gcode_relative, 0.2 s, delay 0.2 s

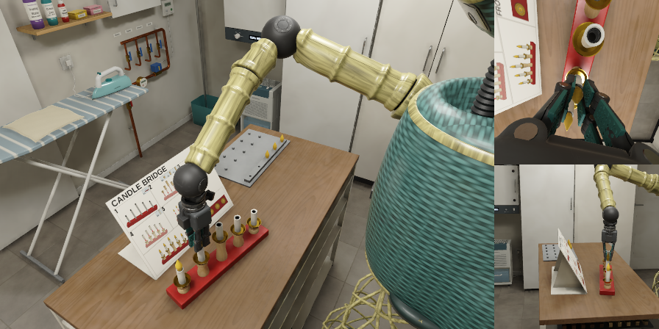R 605 230 179, 0 0 -100, -96 27 0, 15. Base. Camera 142 716 947, 42 -69 -60, -86 -51 -1

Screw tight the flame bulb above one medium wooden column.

G91 G1 X-0.1 Y0.1 Z-0.2 A-0.2 B-0.1 C-18.8 S0.2
